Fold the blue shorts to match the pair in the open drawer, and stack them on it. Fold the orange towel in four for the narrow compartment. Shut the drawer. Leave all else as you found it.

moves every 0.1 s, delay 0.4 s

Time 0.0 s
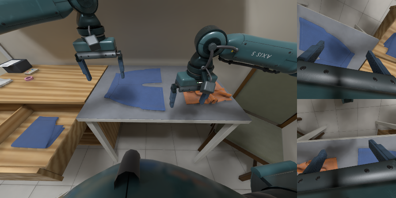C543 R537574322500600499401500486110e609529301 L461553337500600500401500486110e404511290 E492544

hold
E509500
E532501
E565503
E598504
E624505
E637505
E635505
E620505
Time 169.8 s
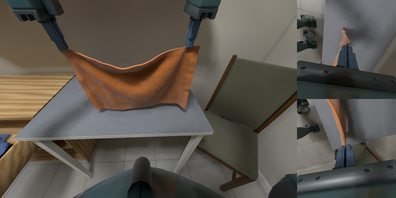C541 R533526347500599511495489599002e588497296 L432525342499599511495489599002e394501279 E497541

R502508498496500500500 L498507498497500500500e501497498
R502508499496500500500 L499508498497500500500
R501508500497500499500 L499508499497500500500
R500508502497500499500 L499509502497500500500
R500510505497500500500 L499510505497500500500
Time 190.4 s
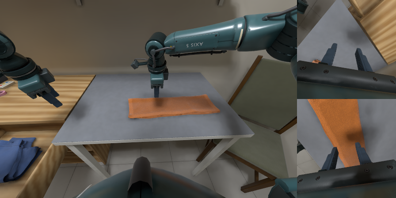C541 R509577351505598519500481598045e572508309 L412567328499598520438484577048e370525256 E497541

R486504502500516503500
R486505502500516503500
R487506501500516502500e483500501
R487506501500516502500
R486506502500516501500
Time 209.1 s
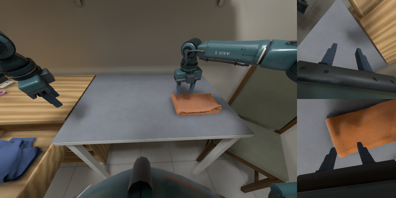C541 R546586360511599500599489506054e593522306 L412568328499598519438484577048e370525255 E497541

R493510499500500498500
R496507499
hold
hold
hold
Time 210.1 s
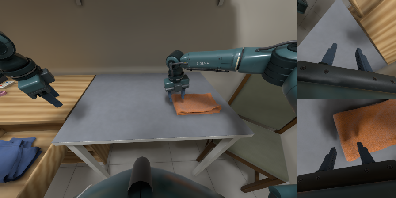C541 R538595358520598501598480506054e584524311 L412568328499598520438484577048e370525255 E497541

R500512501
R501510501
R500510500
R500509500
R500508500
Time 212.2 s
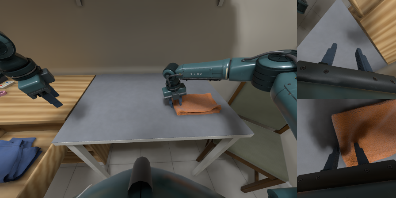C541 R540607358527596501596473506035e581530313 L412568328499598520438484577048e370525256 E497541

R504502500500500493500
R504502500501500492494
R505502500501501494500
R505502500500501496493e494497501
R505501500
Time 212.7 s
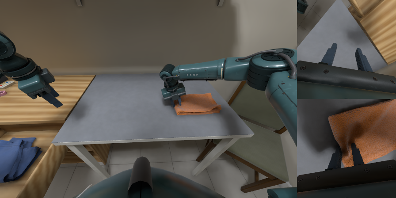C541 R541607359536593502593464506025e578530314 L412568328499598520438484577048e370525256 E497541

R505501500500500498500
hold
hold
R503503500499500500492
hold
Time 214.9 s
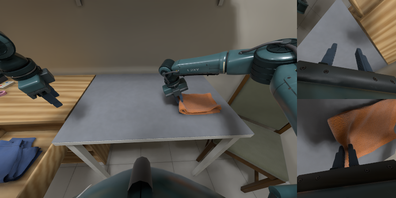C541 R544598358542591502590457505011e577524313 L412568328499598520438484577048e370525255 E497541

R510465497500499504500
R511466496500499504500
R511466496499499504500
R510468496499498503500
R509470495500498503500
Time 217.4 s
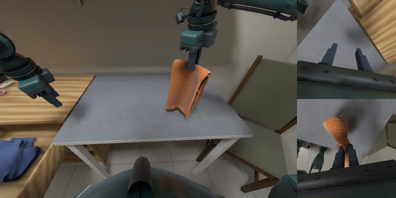C541 R541543344516598514572478565010e594502296 L412567327499598519438484577048e370525255 E497541

R493498493500487501500e502498497
R493498493500487501500
R493498492500487500500
R493498492499487500500
R493499492499487500500
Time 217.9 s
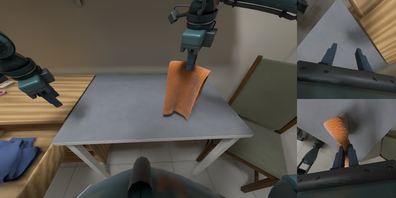C541 R537542340512598518554478581010e595502296 L412567328499598519438484577048e370525255 E497541

R494499493499487500500
R495499493500487500500
R495499492500487500500
R495499492500487500500
R495499493499487500500
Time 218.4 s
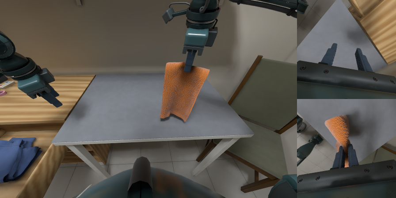C541 R533541336507598519533479592010e596502295 L412567327499598519438484577048e370525255 E497541

R495499494499489500500
R496500494499490500500
R497500495500491500500
R498500496500493500500
R498500497500496500500
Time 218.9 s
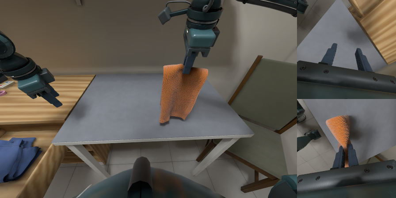C541 R530540333503598520512480597010e598503295 L412567328499598520438484577048e370525255 E497541

R499500498500497500500
hold
hold
hold
hold
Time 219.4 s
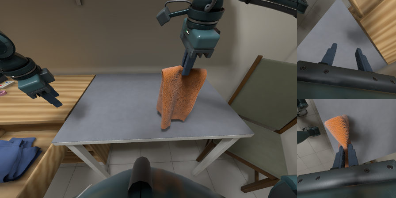C541 R529540330499598520496480598010e598504295 L412567328499598519438484577048e370525255 E497541

hold
hold
hold
hold
hold
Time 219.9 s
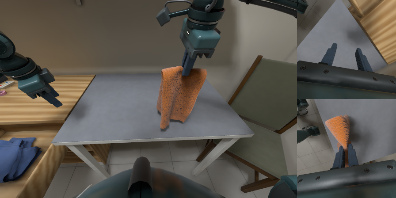C541 R529540330499598520494480598009e598504295 L412567328499598519438484577048e370525255 E497541

hold
hold
hold
hold
hold
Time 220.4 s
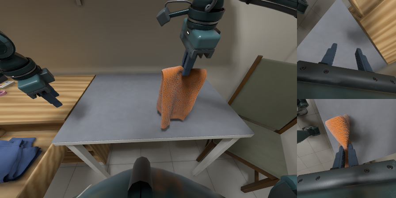C541 R529540330499598520494480598009e598504295 L412567327499598520438484577048e370525255 E497541

hold
hold
hold
hold
hold
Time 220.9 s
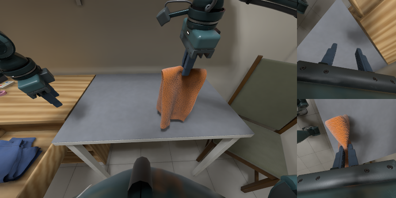C541 R529540330499598520494480598009e598504295 L412567328499598520438484577048e370525255 E497541

hold
hold
hold
hold
B499500500
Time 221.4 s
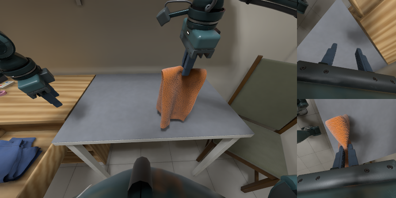C541 R529540330499598520494480598009e598504295 L412567328499598520438484577048e370525255 E497541

B495503500
B489508500
B482514500
B475520500
B469524500
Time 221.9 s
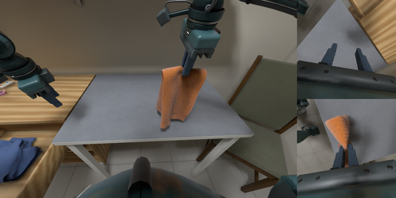C541 R529540330499598520494480598009e598504295 L412567327499598519438484577048e370525256 E497541

B464528500
B460531500
B457533500
B454535500
B453536500
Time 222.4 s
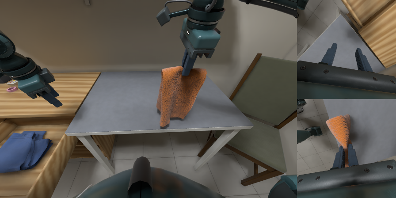C541 R529540330499598519494480598009e600504297 L412567327499598519438484577048e371525257 E497541

B453537500
B454536500
B456534500
B459531500
B463528500
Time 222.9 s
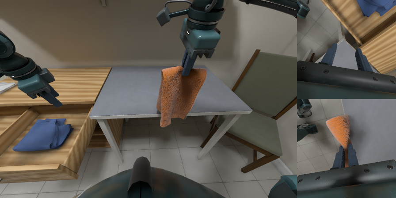C541 R529540330499598520494480598009e600504298 L412567328499598520438484577048e372525258 E497541

B467525500
B473521500
B479516500
B486511500
B493505500
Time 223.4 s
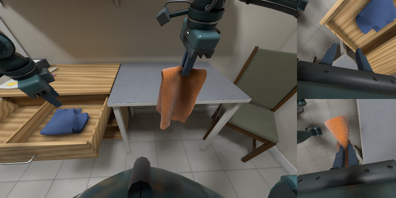C541 R529540330499598520494480598009e600504297 L412567328499598520438484577048e371525257 E497541

B499502500
B501501500
B500503500
B499505500
B500507500
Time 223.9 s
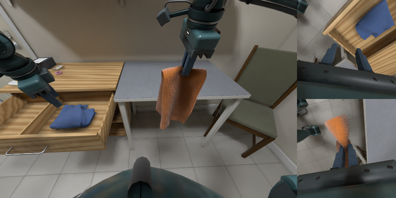C541 R529540330499598520494480598009e598504295 L412567328499598520438484577048e370525256 E497541

B500508500
B500509500
B500511500
B500513500
B500514500
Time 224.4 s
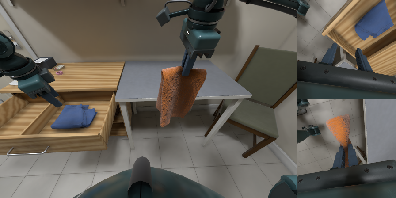C541 R529540330499598520494480598009e599504295 L412567328499598520438484577048e370525255 E497541

B500515500
B500516500
B500518500
B500520500
B499521500
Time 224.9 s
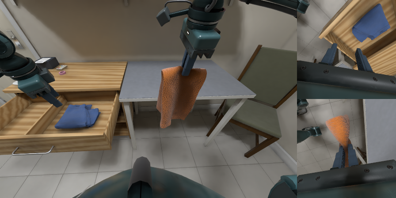C541 R529540330499598520494480598009e599504295 L412567328499598519438484577048e371525256 E497541

B499522500
B500523500
B500525500
B500526500
B500527500
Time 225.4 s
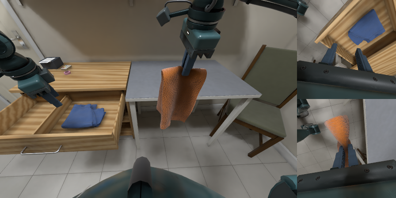C541 R529540330499598520494480598009e599504295 L412567327499598519438484577048e371525256 E497541

B500528500
B500530500
B500531500
B500532500
B500532500
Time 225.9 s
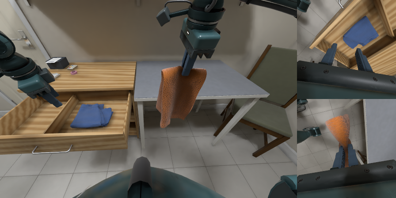C541 R529540330499598520494480598009e600504295 L412567328499598520438484577048e371525256 E497541

B500533500
B500534500
B500535500
B500536500
B500537500
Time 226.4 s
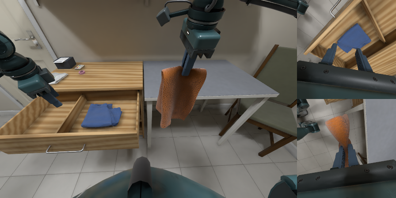C541 R529540330499598520494480598009e598504295 L412567327499598519438484577048e370525255 E497541

B500538500
B500538500
B500538500
B500539500
B500540500
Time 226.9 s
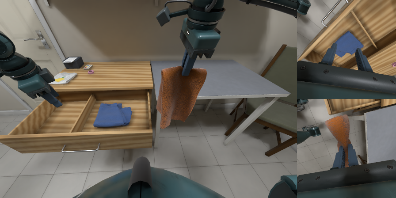C541 R529540330499598520494480598009e600504295 L412567327499598519438484577048e372525256 E497541

B500540500
B500540500
B500541500
B500541500
B499541500
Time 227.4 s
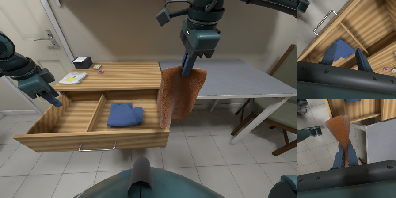C541 R529540330499598520494480598009e601504295 L412567328499598519438484577048e372525256 E497541

B499541500
B500541500
B500541500
B500541500
B500541500
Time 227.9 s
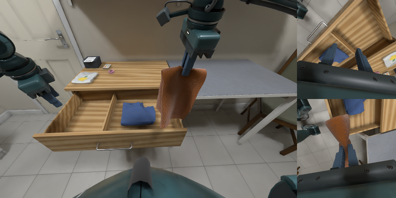C541 R529540330499598520494480598009e600504295 L412567327499598519438484577048e372525256 E497541

B500541500
B500541500
B500540500
B500540500
B500540500
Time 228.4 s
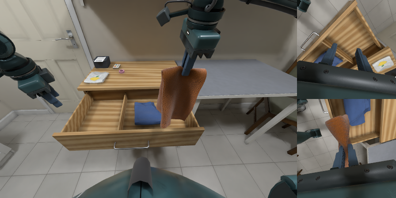C541 R529540330499598520494480598009e600504295 L412567328499598520438484577048e372525256 E497541

B500539500
B500538500
B500538500
B500538500
B500537500
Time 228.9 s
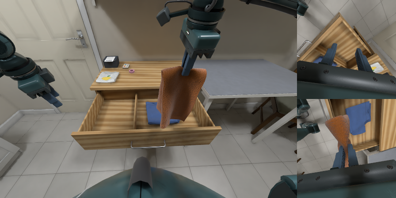C541 R529540330499598520494480598009e600504295 L412567328499598519438484577048e372525256 E497541

B500536500
B500535500
B500534500
B500533500
B500532500
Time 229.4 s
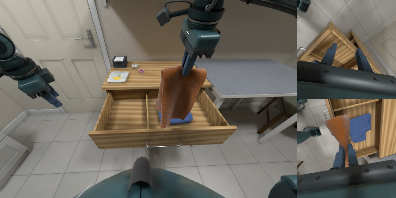C541 R529540330499598520494480598009e600504295 L412567328499598519438484577048e372525256 E497541

B500532500
B500531500
B500529500
B499528500
B499527499
